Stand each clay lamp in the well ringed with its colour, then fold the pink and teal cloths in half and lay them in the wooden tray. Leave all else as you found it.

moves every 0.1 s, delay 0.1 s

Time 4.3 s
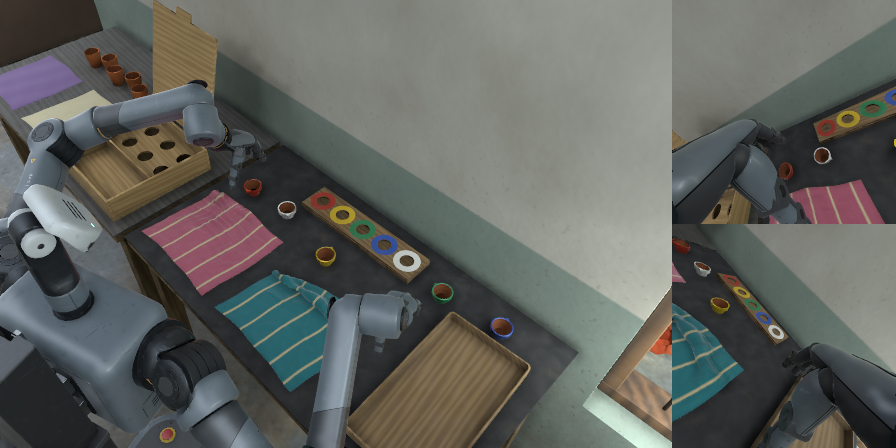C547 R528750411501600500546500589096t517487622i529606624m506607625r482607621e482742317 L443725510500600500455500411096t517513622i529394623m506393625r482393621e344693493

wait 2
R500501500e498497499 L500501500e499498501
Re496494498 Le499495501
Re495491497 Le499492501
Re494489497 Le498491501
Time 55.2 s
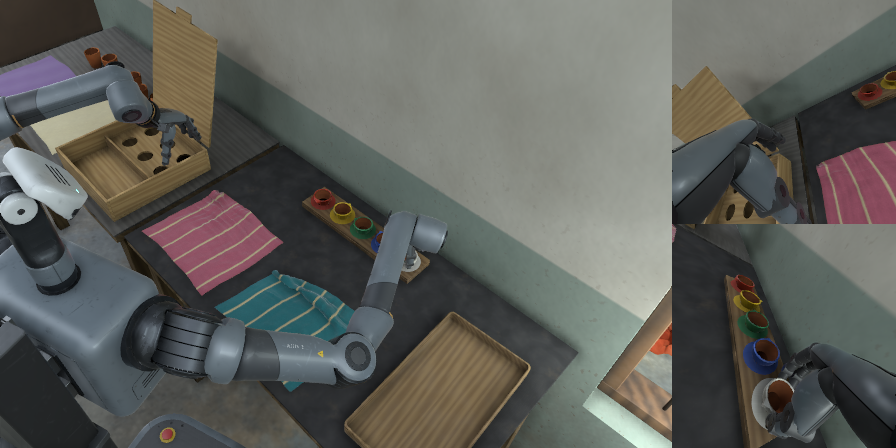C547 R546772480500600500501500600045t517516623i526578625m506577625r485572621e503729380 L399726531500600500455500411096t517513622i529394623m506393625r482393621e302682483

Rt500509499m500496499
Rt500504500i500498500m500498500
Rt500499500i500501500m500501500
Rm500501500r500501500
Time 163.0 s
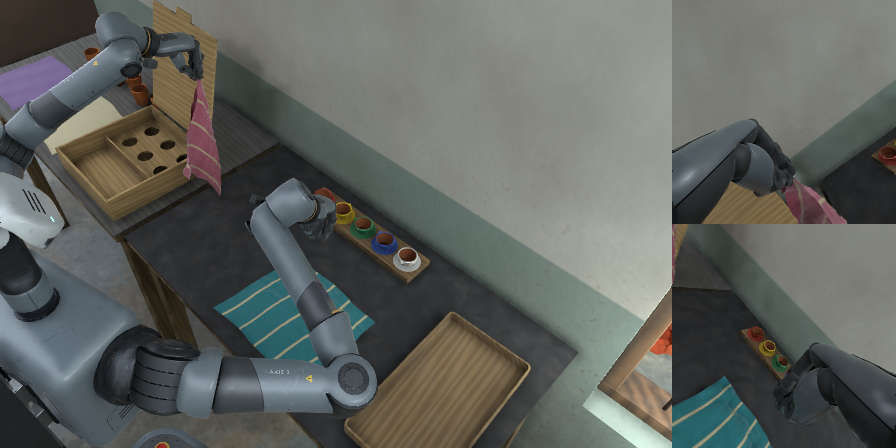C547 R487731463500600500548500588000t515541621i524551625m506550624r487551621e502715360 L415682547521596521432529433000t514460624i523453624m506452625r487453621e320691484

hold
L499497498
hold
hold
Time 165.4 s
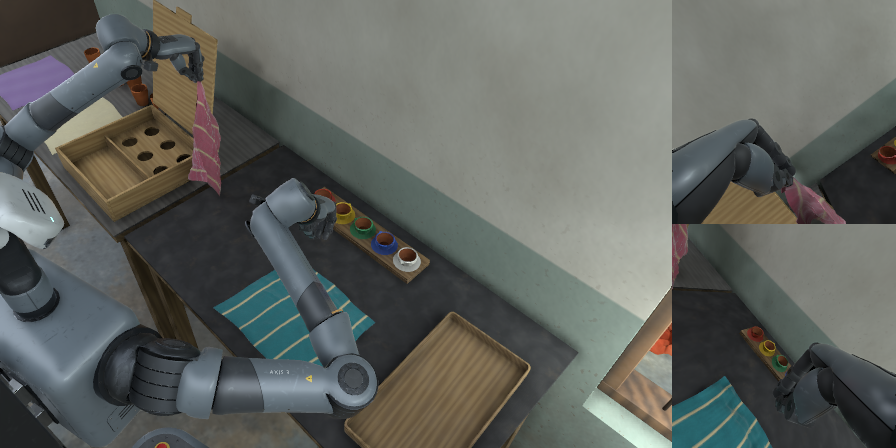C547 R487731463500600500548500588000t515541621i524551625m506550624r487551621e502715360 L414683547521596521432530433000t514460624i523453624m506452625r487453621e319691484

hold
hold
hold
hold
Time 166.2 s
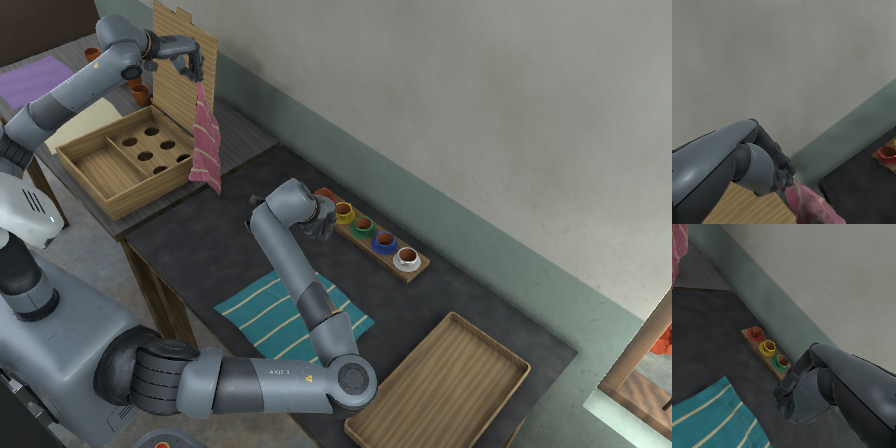C547 R487731463500600500548500588000t515541621i524551625m506550624r487551621e502715360 L414683547521596521432530433000t514460624i523453624m506452625r487453621e319691484

hold
hold
Ri500502500
hold
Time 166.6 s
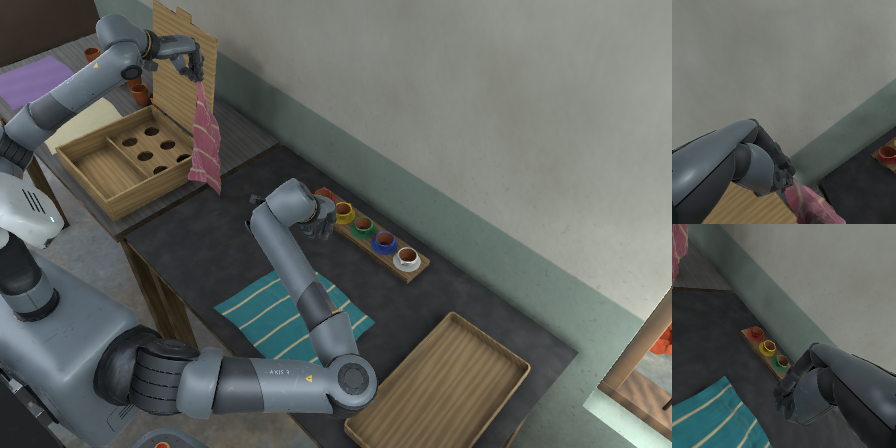C547 R487731463500600500548500588000t515541621i524551625m506550624r487551621e502715360 L414683547521596521432530433000t514460624i523453624m506452625r487453621e319691484

hold
hold
hold
hold
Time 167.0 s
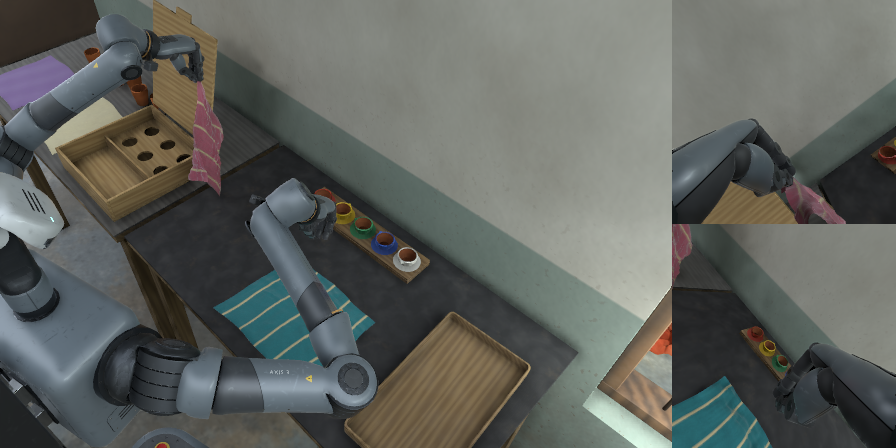C547 R487731463500600500548500588000t515541621i524551625m506550624r487551621e502715360 L414683547521596521432530433000t514460624i523453624m506452625r487453621e319691484

hold
hold
hold
Ri500503500
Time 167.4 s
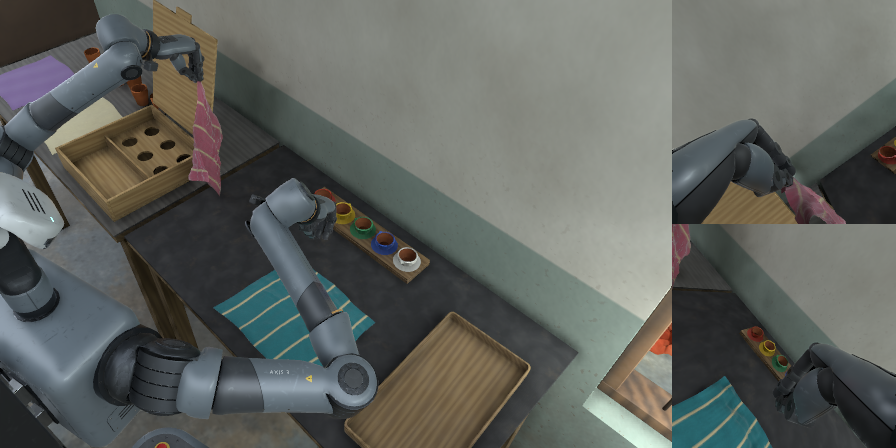C547 R487731463500600500548500588000t515541621i524551625m506550624r487551621e502715360 L414683547521596521432530433000t514460624i523453624m506452625r487453621e319691484

hold
hold
hold
hold
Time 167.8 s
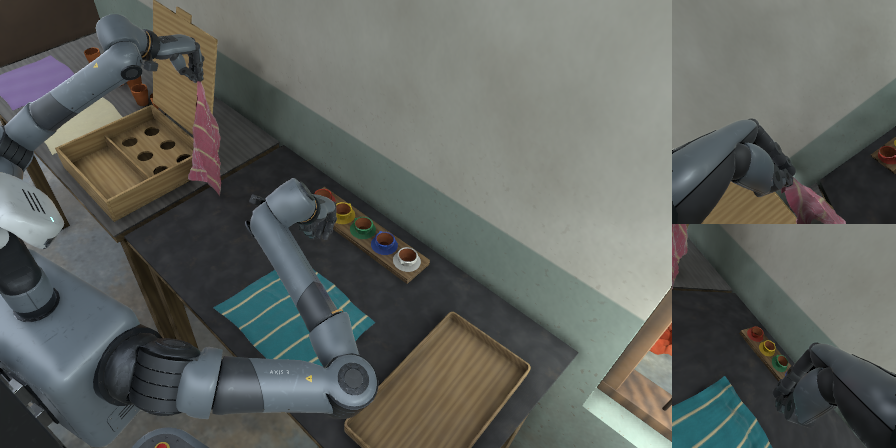C547 R487731463500600500548500588000t515541621i524551625m506550624r487551621e502715360 L414683547521596521432530433000t514460624i523453624m506452625r487453621e319691484

hold
R497501502501500501500t499499500i501508502m500502500r500503500 L499498498
R494503506501500502500t499483502i502520503m500511501r499514502 L499499498
R490506512502501504500t499465502i503535502m500530502r497532501 L499500499
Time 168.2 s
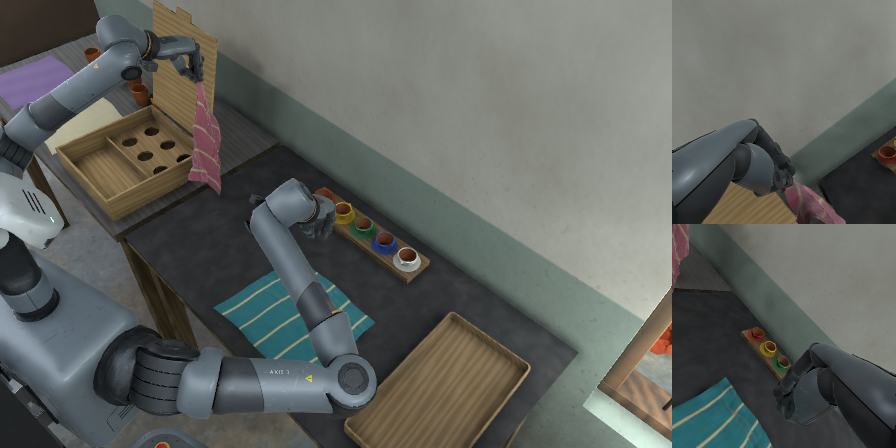C547 R486731464498600501548500588000t515540622i524553626m506552624r487553621e502716360 L414683546521596521432530433000t514460624i523453624m506452625r487453621e319691484

R486509517503501505500t500462501i503535500m500538500r497532500 L500501499
R483511522504500506500t501474499 L500502499
R480513525505501508500i501512497r499512498 L500503499
R479514526505501508500t501497500i501509497r499506499 L499502499
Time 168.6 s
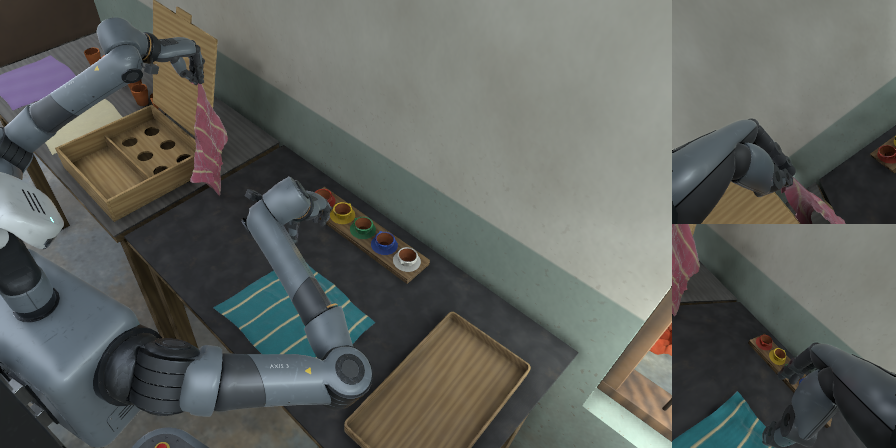C547 R479736473490599505549500587069t515502623i527586628m506589625r484586622e500720366 L415685547521595521432530433000t514460624i523453624m506452625r487453621e319692484

R479514526505501508500 L499501499
R479514527505501508500t501501500i500503498
R479514527505501508500t501501500r500501500
R480514526505501508500
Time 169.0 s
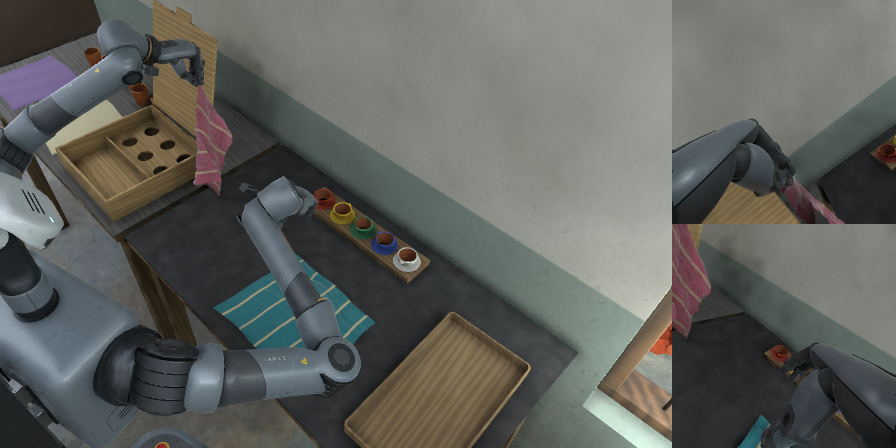C547 R470742485478597512550500587075t516501623i528592625m506592625r483591621e496727375 L414686547521595521432530433000t514460624i523453624m506452625r487453621e318693484

R480514527505501508500
R479514527505501508500t501501501i500499500
R479514527505501508500e487510515
R479514526506501508500t500501500
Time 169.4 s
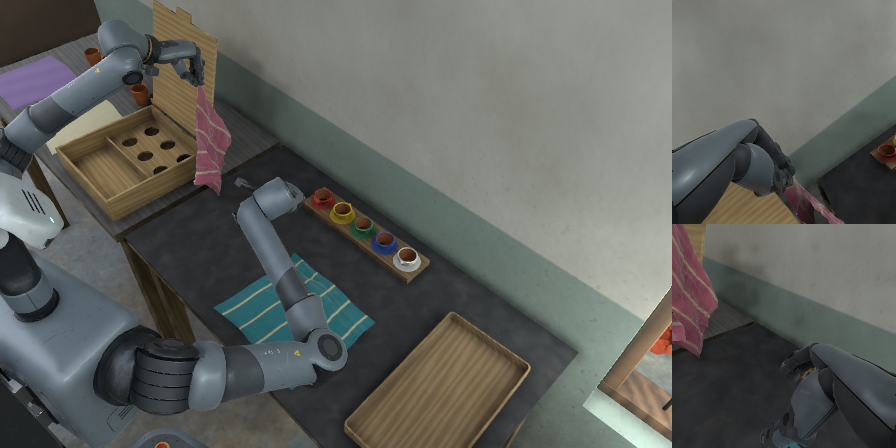C547 R461749498466592519551501586074t517501624i528592625m506592625r483591621e490732383 L414686547521595521432530433000t514460624i523453624m506452625r487453621e318693484

R479514526506501507500
R479514526505501507500
R479514527505501508500
R480514527505502508500
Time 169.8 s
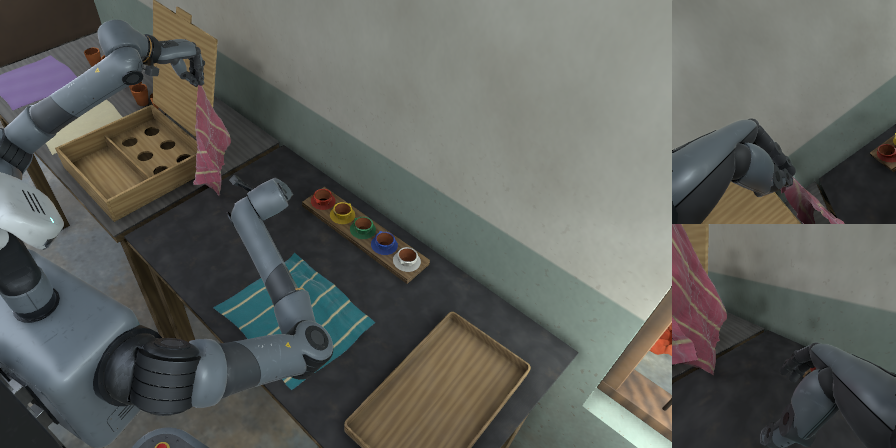C547 R451755510456586526552500586073t517502623i528591625m506592625r483591621e483737390 L414686547521596521432530433000t514460624i523453624m506452625r487453621e319693484

R480515527506502508500
R479514527506501508500
R479514526505501508500
R480513526505501507500
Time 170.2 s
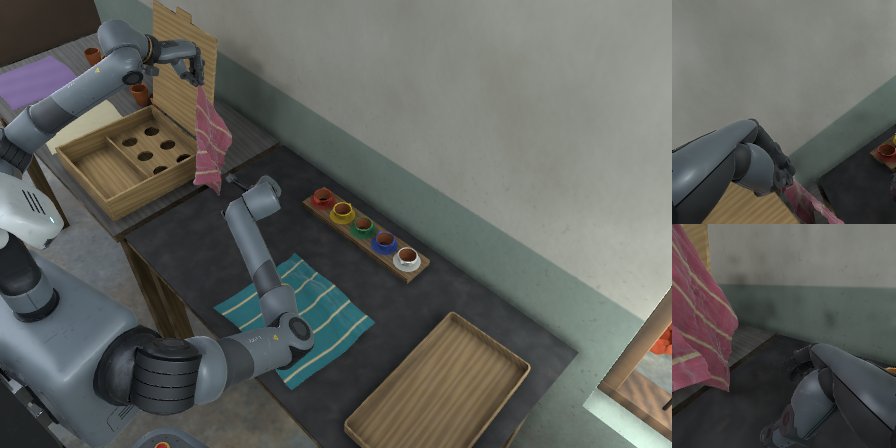C547 R442761523446578533553501585073t517502623i528591625m506592625r483591621e473741397 L414686547521596521432530433000t514460624i523453624m506452625r487453621e319693484

R481512524505501506500e479501515
R481510521504501505500e480499515
R481508518503501504500e480499514
R481505516502501502500e482497513
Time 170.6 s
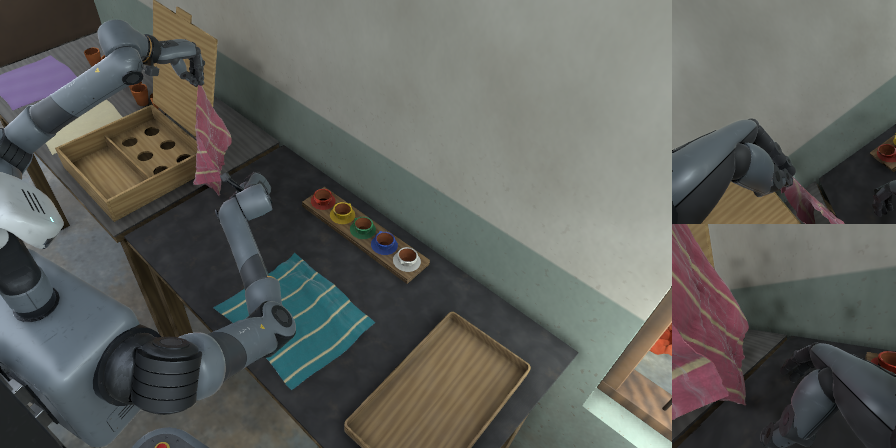C547 R433767534440571538554500584073t517502623i528591625m506592625r483591621e464741404 L414686547521596521432530433000t514460624i523453624m506452625r487453621e318693484

R482503513
R482502512
R482502511
R482502510
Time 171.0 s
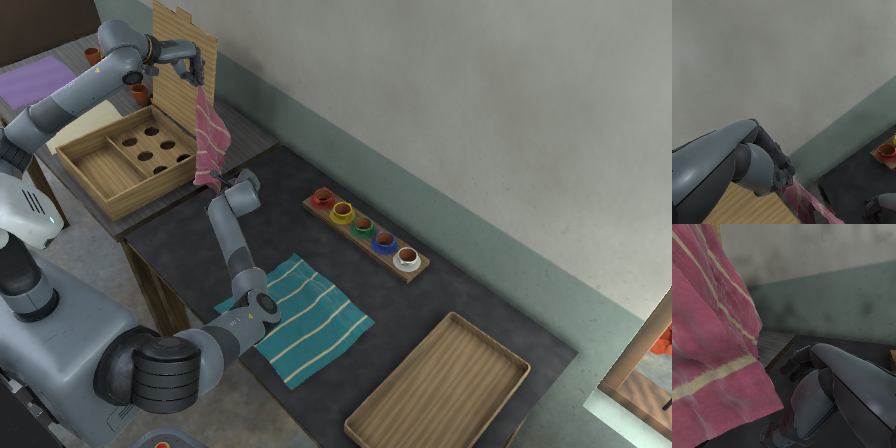C547 R424768540440570539554500584073t517502623i528591625m506592625r483591621e456739410 L414686547521596521432530433000t514460624i523453624m506452625r487453621e319693484

R482502510
R484501510
R487501508e489491509
R491501505e495491507
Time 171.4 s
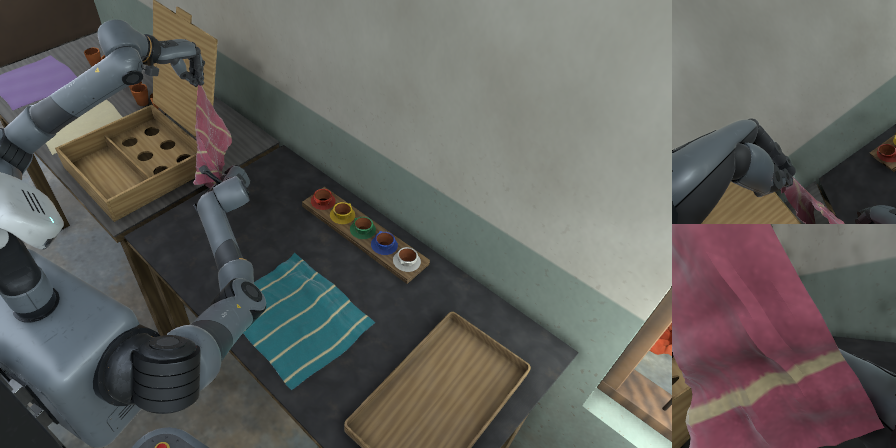C547 R417770545440570539554500584073t517502623i528591625m506592625r483591621e448736415 L414686547521596521432530433000t514460624i523453624m506452625r487453621e319693484

R495501503e498494504
R497499501e499497502
Re500499500
hold
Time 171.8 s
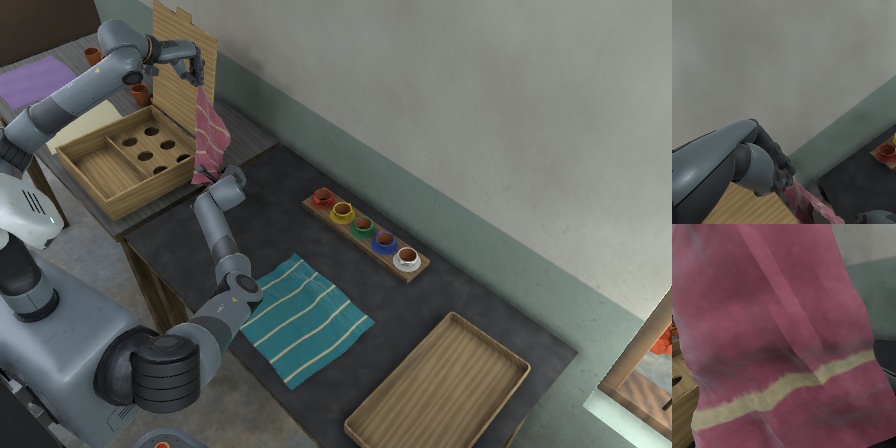C547 R415770546440570539554500584073t517502623i528591625m506592625r483591621e447734417 L414686547521596521432530433000t514460624i523453624m506452625r487453621e319693484

hold
hold
hold
hold
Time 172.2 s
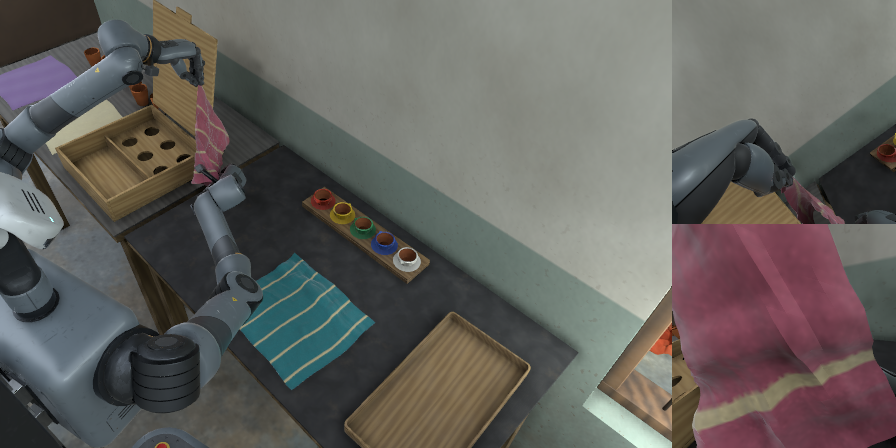C547 R415770546440570539554500584073t517502623i528591625m506592625r483591621e447733417 L414686547521596521432530433000t514460624i523453624m506452625r487453621e318693484

hold
R500499499
hold
hold
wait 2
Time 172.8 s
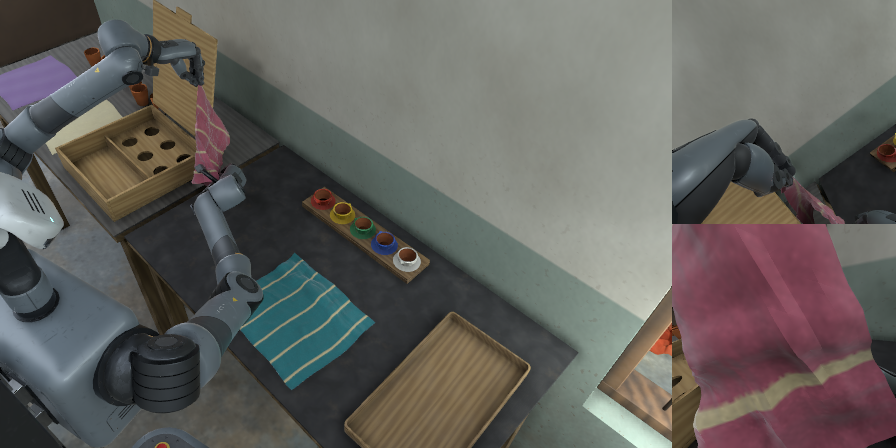C547 R415770546440570539554500584073t517502623i528591625m506592625r483591621e447734417 L414686547521596521432530433000t514460624i523453624m506452625r487453621e318693484

hold
hold
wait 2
Rt500506500i500496500m500495500r500496500
hold
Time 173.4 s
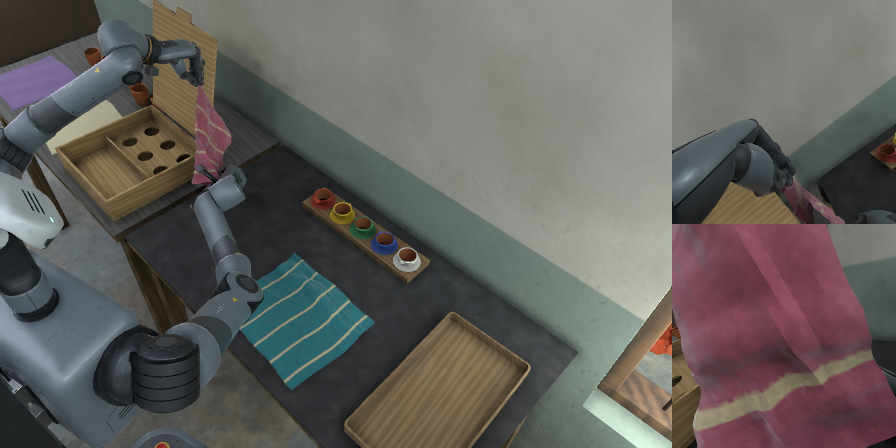C547 R415770546440570539554500584073t517502623i528591625m506592625r483591621e447734417 L414686547521596521432530433000t514460624i523453624m506452625r487453621e318693484

Ri500496500m500495500r500496500
Rt500505500i500495500m500495500r500495500
Rt500505500m500495500r500495500
Rt500505500i500495500m500495500r500495500
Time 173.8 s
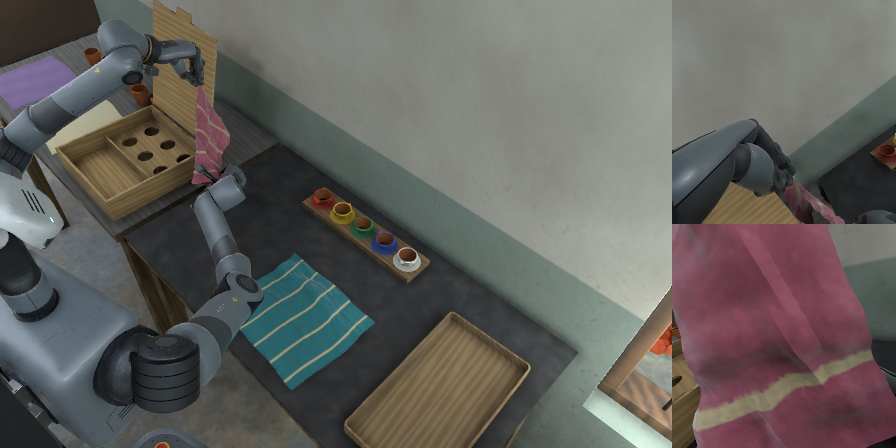C547 R415770546440570539554500584061t517508623i527586625m506586625r484586621e447734417 L414686547521596521432530433000t514460624i523453624m506452625r487453621e318693484

Rt500504500i500495500m500495500r500495500
Rt500504500i500495500m500495500r500495500
Rt500504500i500495500m500495500r500495500
Rt500504500i500495500m500495500r500495500
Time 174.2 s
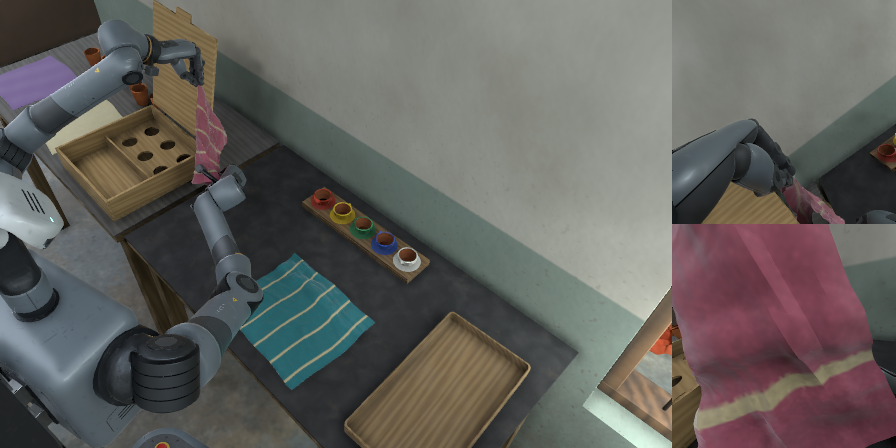C547 R415770546440570539554500584049t517514623i527580625m506579625r484580621e447734417 L414686547521596521432530433000t514460624i523453624m506452625r487453621e318693484

Rt500504500i500495500m500495500r500495500
Rt500504500i499495500m500495500r500495500
Rt500504500i499494500m500495500r500495500
Rt500504500i499495500m500495500r500495500
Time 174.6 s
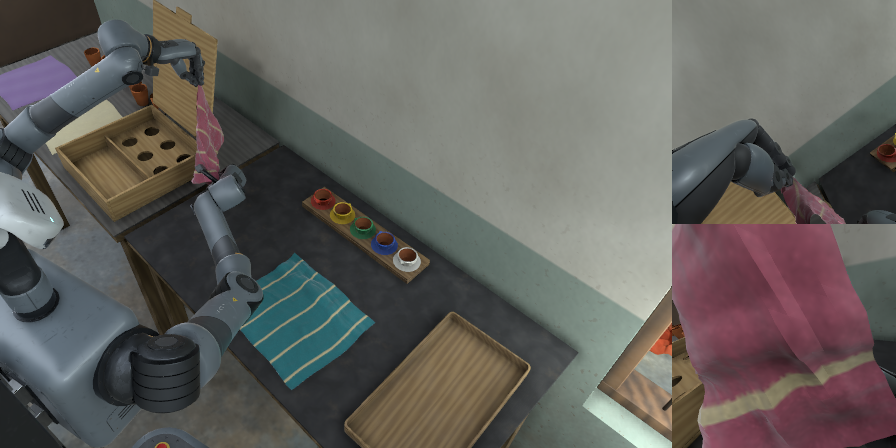C547 R415770546440570539554500584039t517518623i526574625m506573625r485574621e447734417 L414686547521596521432530433000t514460624i523453624m506452625r487453621e318693484

Rt500504500i499494500m500495500r500495500
Rt500504500i499494500m500495500r500495500
Rt500504500i499494500m500495500r500494500
Rt500504500i499494500m500495500r500494500
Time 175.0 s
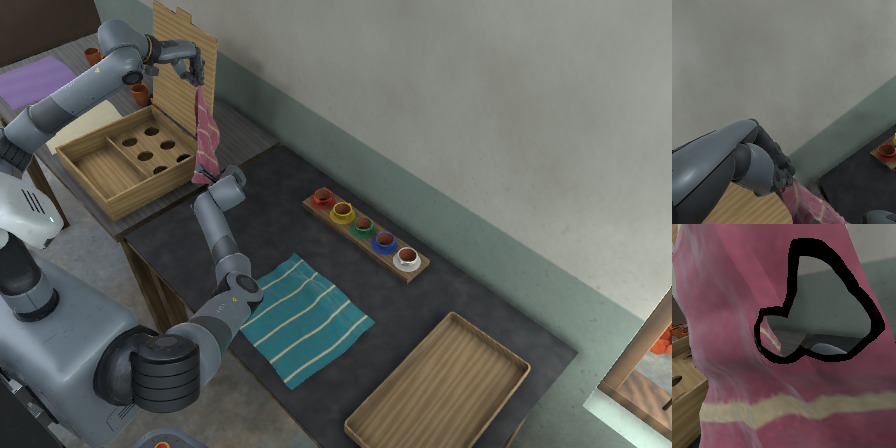C547 R415770546440570539554500584028t517523624i525567625m506567625r486568621e447734417 L414686547521596521432530433000t514460624i523453624m506452625r487453621e318693484

Rt500505500i499494500m500495500r501494500
Rt500505500i499494500m500494500r501494500
Rt500505500i499493500m500494500r501494500
Rt500505500i499493500m500494500r501494500
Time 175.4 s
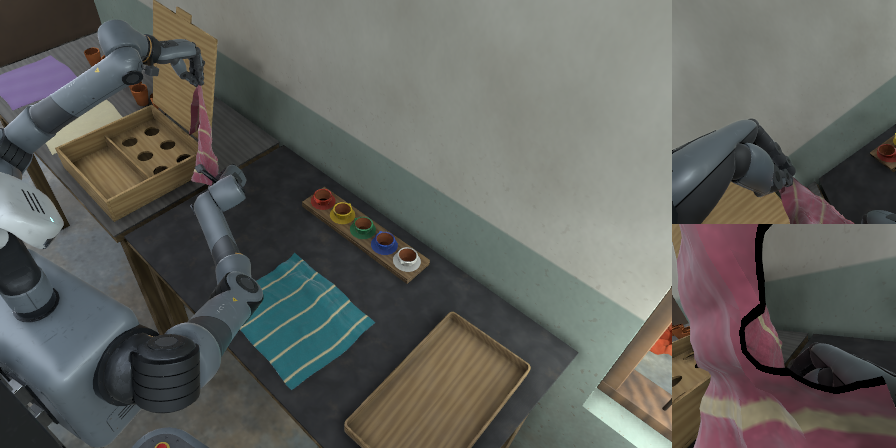C547 R415770546440570539554500584016t517528624i525560625m506560625r486560621e447734417 L414686547521596521432530433000t514460624i523453624m506452625r487453621e318693484

Rt500505500i499493500m500494500r501494500
Rt500505500i499492499m500494500r501494500
Rt500505500m500494499r501494499
Rt500506500m500494499r500495499
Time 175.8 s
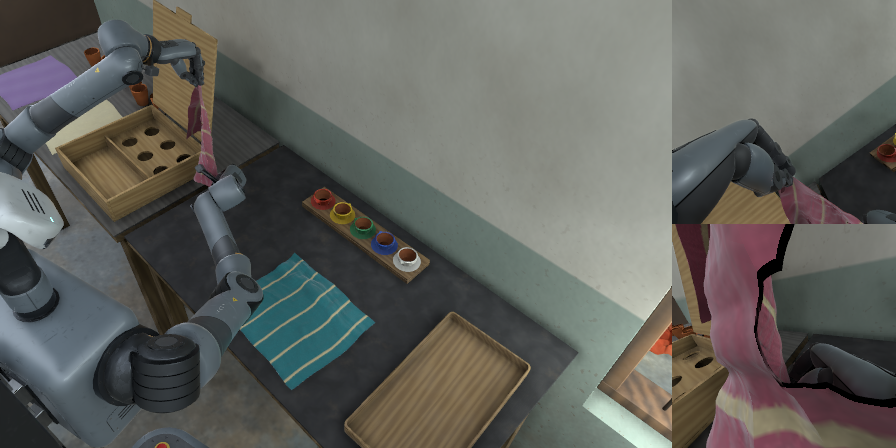C547 R415770546440570539554500584003t517533624i524552625m506553625r487553622e447734417 L414686547521596521432530433000t514460624i523453624m506452625r487453621e318693484

Rt500506499
Rt500507499
Rt502516495i499491497m500495498
Rt504531487i499482492m500491495
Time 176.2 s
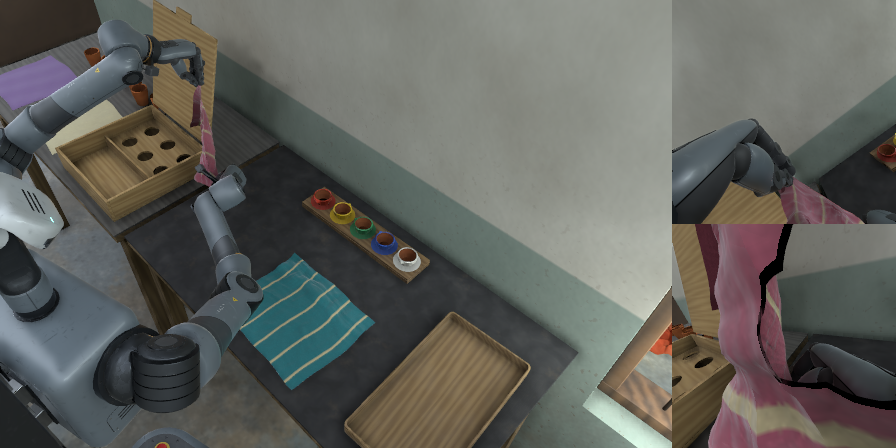C547 R415770546440570539554500584000t516535624i524549625m506550625r487548621e447734417 L414686547521596521432530433000t514460624i523453624m506452625r487453621e318693484

Rt507542476i498474486m500487492
Rm500487492
Rt508540477
hold
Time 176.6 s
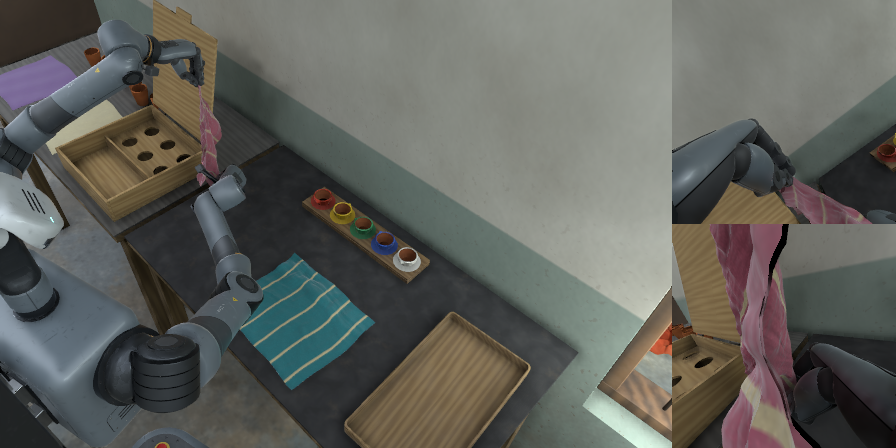C547 R415770546440570539554500584000t514540623i524548624m506550625r487548621e447734417 L414686547521596521432530433000t514460624i523453624m506452625r487453621e318693484

hold
Rm500486492
hold
hold
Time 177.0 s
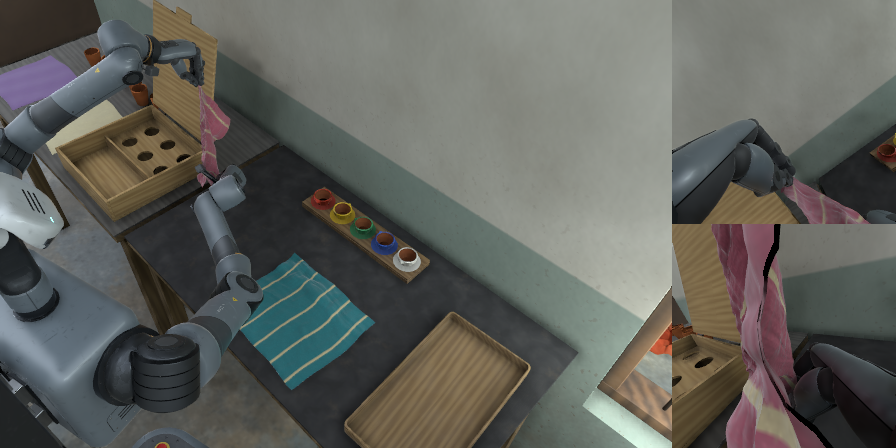C547 R415770546440570539554500584000t514540623i524548624m506550625r487548621e447734417 L414686547521596521432530433000t514460624i523453624m506452625r487453621e318693484

hold
hold
hold
hold
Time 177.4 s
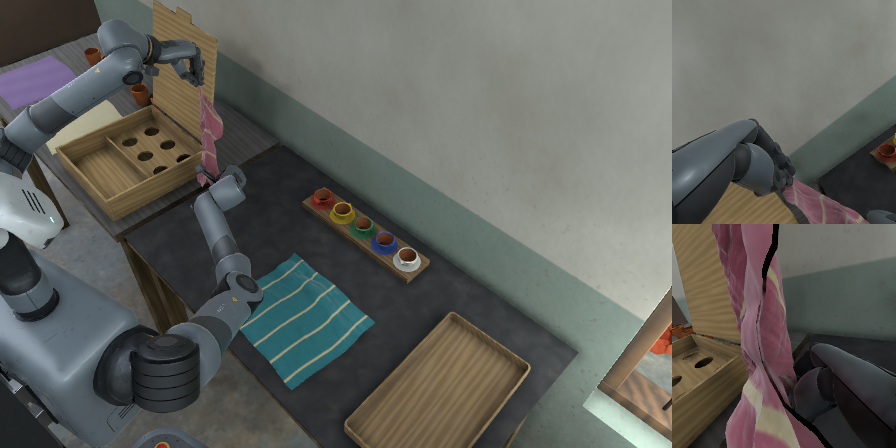C547 R415770546440570539554500584000t514540623i524548624m506550625r487548621e447734417 L414686547521596521432530433000t514460624i523453624m506452625r487453621e318693484

hold
hold
hold
hold
